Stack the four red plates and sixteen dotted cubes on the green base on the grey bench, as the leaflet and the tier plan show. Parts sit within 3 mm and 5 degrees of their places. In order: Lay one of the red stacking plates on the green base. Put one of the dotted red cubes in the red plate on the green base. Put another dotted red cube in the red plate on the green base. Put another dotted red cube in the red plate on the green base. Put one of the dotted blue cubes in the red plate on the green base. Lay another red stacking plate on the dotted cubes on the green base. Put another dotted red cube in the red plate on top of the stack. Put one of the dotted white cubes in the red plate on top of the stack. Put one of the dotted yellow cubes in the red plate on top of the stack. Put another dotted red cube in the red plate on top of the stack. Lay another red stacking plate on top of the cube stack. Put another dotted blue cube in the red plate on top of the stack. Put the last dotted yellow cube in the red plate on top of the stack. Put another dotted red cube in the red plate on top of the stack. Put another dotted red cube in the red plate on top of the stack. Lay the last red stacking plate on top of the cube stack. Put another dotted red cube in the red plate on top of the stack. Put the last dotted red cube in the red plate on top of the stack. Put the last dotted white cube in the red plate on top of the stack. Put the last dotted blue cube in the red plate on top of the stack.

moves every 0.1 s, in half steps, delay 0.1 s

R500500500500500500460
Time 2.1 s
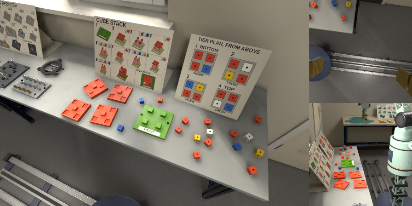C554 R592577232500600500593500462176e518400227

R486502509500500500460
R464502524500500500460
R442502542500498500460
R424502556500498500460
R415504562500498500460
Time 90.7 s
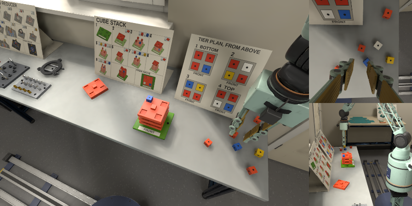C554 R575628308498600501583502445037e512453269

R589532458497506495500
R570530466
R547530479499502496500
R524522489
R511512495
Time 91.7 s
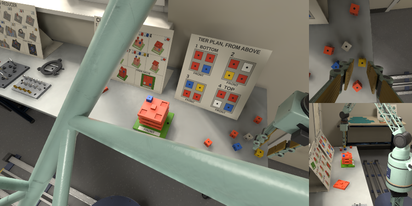C554 R592637300500600500582500443037e524461267

R505518497500492500500
R504524499
R504528499500498500500
R502528500
R500522500
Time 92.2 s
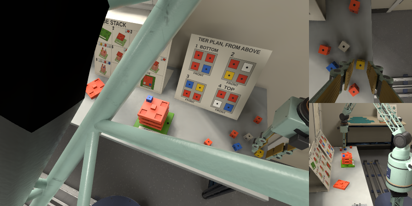C554 R593643299500600500584500446037e529465269

R498512500500500498477
R500504500
R500502500
hold
hold
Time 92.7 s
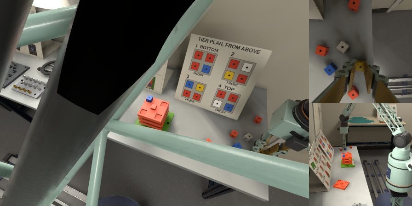C554 R593645299501600500584499446021e529465269

hold
hold
R494480501
R483456508
R459442519500498500500
R436446533498496502500
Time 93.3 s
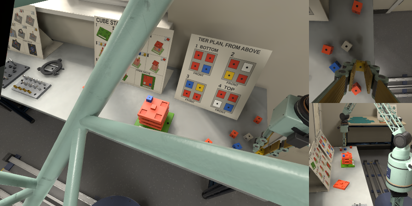C554 R589637301501600501584499446021e522459268

R418458539498494502500
R413470542
R409476543501494504500
R409478543501494504500
R409480543501494504500
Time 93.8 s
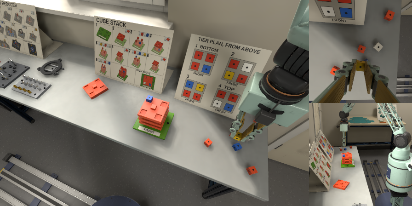C554 R565628313502600500587498451021e504449273

R409480545
R408480545501496506500
R408480545501494506500
R409480543501494506500
R409478543501494504500
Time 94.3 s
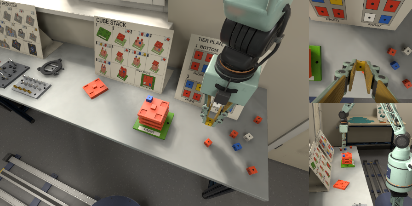C554 R540622325502600500589498455021e487443277

R409480543501494504500
R408480545501494504500
R407482543501494506500
R409482545501496506500
R417486541501496506500
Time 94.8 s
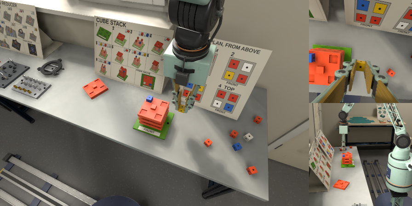C554 R515617337502600499591497459021e471438280

R426492537501496506500
R446504526501496506500
R467510516
R487510507
hold
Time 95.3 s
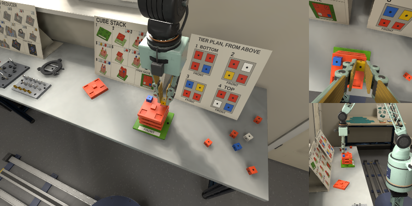C554 R503617343501600499592499462021e466438283

hold
hold
R498508500
R498516500
R500516500
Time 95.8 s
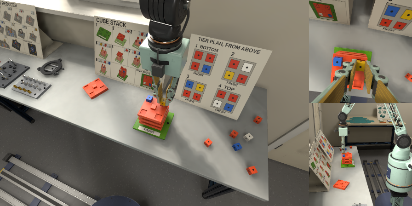C554 R503619343500600500592500462021e467439284

R500512500
R500508500
R500506500
hold
hold
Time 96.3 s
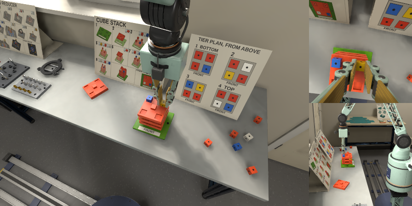C554 R503621343500600500592500462021e468440285

R500500500500500500512
hold
hold
hold
R500496500
R502476500
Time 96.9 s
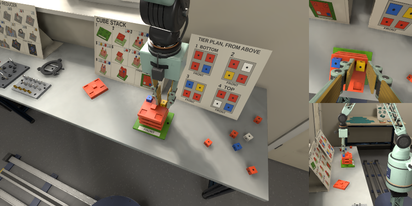C554 R503621343500600500592500462034e468440285

R505456497
R521444483500506500500
R542448468500514500503
R561480454500522500500
R571518450498524500500
